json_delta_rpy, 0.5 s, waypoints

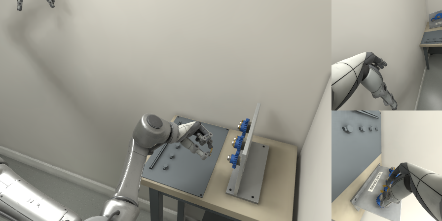R 730 -363 126, 53 -66 -53, 78 62 0, 10, tips 17 32 123, 18 69 124, 7 48 70, -11 46 62. L 396 404 451, 0 0 -100, -100 0 0, 104, tips 9 10 133, 25 -112 135, 6 -113 135, -11 -113 131. Base. Camera 280 -862 758, 40 71 -58, 87 -49 0

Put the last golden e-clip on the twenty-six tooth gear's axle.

{"right": {"position": {"x": 28.3, "y": -32.0, "z": 12.9}, "rotation": {"roll": -0.5, "pitch": -0.6, "yaw": 0.2}, "grip": 0.00, "thumb": {"thumb_x": -1.0, "thumb_y": 5.0, "thumb_z": -1.4}, "index": {"index_x": 0.0, "index_y": -5.0, "index_z": -1.7}, "middle": {"middle_x": 0.0, "middle_y": 0.0, "middle_z": -0.1}, "ring": {"ring_x": 0.0, "ring_y": 0.1, "ring_z": 0.0}}, "left": {"position": {"x": 0.0, "y": 0.1, "z": -0.1}, "thumb": {"thumb_x": 0.0, "thumb_y": -0.1, "thumb_z": 0.0}}, "base": {"forward": 0.0, "left": -0.1, "turn_left": 0.0}}
